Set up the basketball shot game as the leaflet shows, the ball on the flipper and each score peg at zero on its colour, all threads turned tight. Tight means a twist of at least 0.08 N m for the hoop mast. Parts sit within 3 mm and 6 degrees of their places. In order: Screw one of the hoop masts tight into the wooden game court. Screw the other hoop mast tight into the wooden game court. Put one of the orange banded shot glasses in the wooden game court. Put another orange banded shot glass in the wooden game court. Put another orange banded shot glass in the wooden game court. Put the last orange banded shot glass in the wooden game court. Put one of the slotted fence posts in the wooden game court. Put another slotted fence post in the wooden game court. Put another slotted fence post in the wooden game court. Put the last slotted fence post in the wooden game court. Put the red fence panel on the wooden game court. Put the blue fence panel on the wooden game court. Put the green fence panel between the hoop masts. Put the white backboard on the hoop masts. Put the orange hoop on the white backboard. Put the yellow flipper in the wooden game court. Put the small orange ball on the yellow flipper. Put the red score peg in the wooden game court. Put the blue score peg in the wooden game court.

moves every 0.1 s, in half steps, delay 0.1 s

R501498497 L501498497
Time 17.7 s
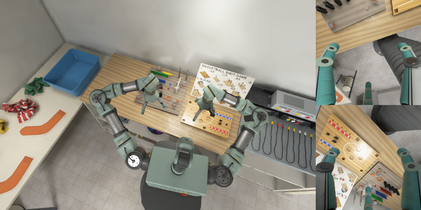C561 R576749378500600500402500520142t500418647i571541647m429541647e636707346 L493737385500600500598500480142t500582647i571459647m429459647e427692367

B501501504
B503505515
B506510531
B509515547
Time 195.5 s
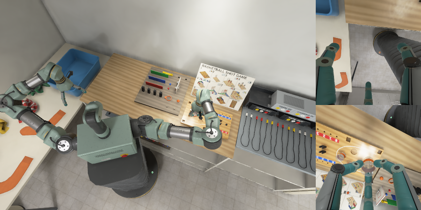C561 R573771385499600500413499550030t500478646i520511646m479512646e569699316 L360737405500600500597500523142t500582647i571459647m429459647e307692360

R582582510t500513495i484490492m515491493
R547608505i483490492m515490493
R519616502e519556524
R504608500e515552521
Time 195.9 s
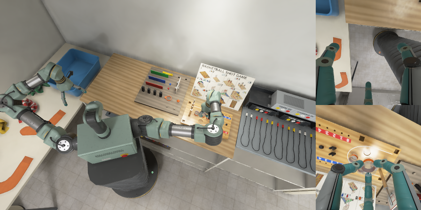C561 R589782387499600499415500553030t500478646i520511646m479512646e572704322 L360737405500600500597500523142t500582647i571459647m429459647e307691360

R499582498e512542519
R497556499
R498530496
R496514497t500511495i486491493m513492494
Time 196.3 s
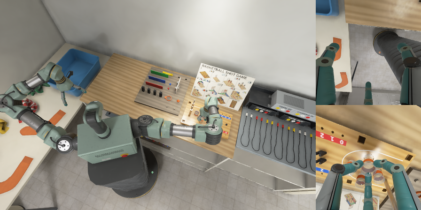C561 R590799387500600499415500553030t500478646i520511646m479512646e575712325 L360737404500600500597500523142t500582647i571459647m429459647e307692360

Rt500509496i489493495m511494495
hold
hold
R499496498
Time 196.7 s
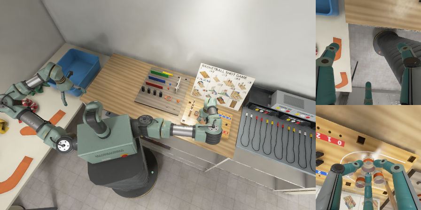C561 R590801387500600499415500553030t500477646i520511646m479512646e575713325 L360737404500600500597500523142t500582647i571459647m429459647e307692360

hold
R499498498
R497500499
R497502499503500501500
R497506499
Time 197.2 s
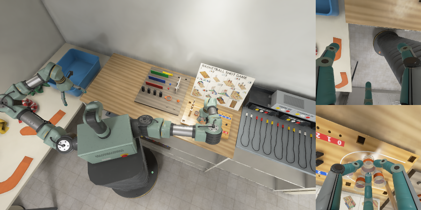C561 R590801387500600499415500553030t500477646i520511646m479512646e575713325 L360737404500600500597500523142t500582647i571459647m429459647e307692360

R499508498
R499512498
R499510498
R498506496
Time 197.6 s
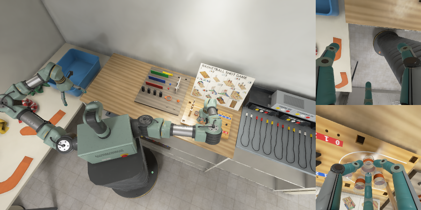C561 R590803388499600501415499553030t500477646i520511646m479512646e575714325 L360737404500600500597500523142t500582647i571459647m429459647e307692360

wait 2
Rt500507497i491495496m508495497
Rt500502499i497498499m503498499
Rt500499500i501500500m499500500
Rt500498500i502501500m498501500
Rt500497500i503502500m497502500
Rt500496500i504502500m497502500
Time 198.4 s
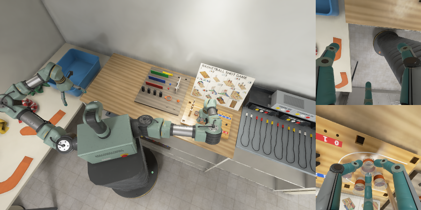C561 R590804388499600501415499553034t500476646i522512647m478513646e575714326 L360737404500600500597500523142t500582647i571459647m429459647e307692360

Rt500494500i505503500m495503500
Ri504503500m497502500
hold
hold
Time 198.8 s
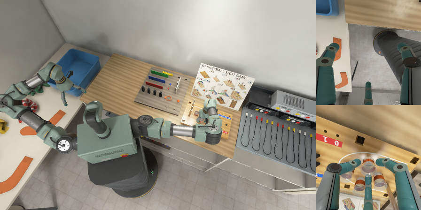C561 R590804387499600500415499553045t500470646i527515647m473515646e575714326 L360737404500600500597500523142t500582647i571459647m429459647e307691360

Rt500499500
hold
R499494498
R499480498
R499458498
R498428496
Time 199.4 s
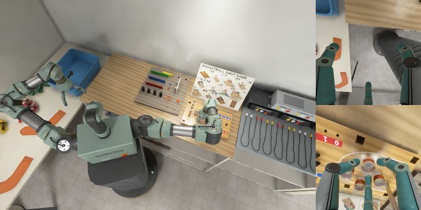C561 R590802388499600501415499553047t500468646i527516647m473516646e575713325 L360737405500600500597500523142t500582647i571459647m429459647e307692360

R498402496e490466480
R498380496
R497368499
R491364505
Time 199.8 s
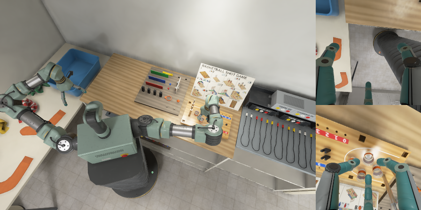C561 R590786387500600501415499553047t500468646i527516647m473516646e572706321 L360737404500600500597500523142t500582647i571459647m429459647e307691360

R478370514
R453396535500498500500
R426432556500494500500e503482541
R404476572500492500500e514508558
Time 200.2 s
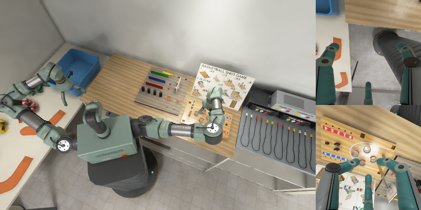C561 R587768390500600501415500553047t500468646i527516647m473516646e570698322 L360737404500600500597500523142t500582647i571459647m429459647e307691360

R396508578500492500500e521526570
R395526581500492500500e522534583
R395534581500492500500e522542595
R395536579501492502500
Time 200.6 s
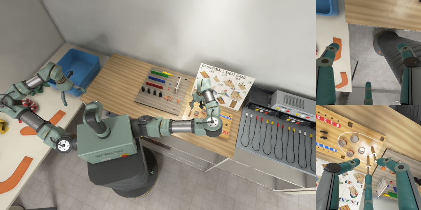C561 R569767404500600500412500548047t500468646i527516647m473516646e574702336 L360737405500600500597500523142t500582647i571459647m429459647e307691360

R395536579501492502500
R395534579501492502500
R395534579502492499500
R395534579502492499500
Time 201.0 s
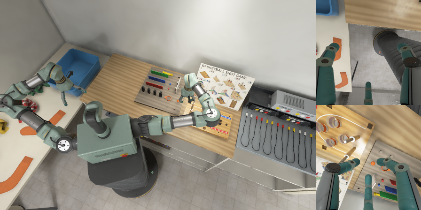C561 R553773416500600500410500544047t500468646i527516647m473516646e575709350 L360737404500600500597500523142t500582647i571459647m429459647e307691360

R395536579502492499500
R395534581501494502500
R397534580501494502500
R396534578500494500500
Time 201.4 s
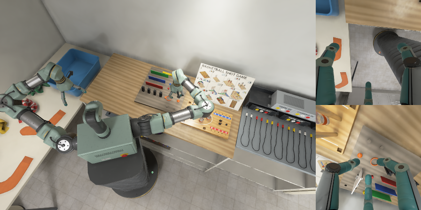C561 R535779430500600500408500540047t500468646i527516647m473516646e573725370 L360737405500600500597500523142t500582647i571459647m429459647e307691360

R397534575502492499500
R407540568502492499500
R424544557
R452544534500496500500
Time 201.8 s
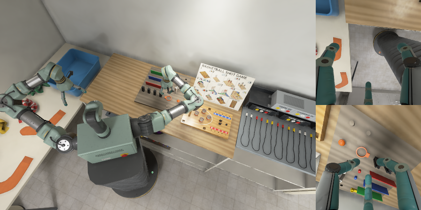C561 R516787445500600500407500536047t500468646i527516647m473516646e560743393 L360737405500600500597500523142t500582647i571459647m429459647e307691360

R476538515
R494526501
R499514498
R501504497
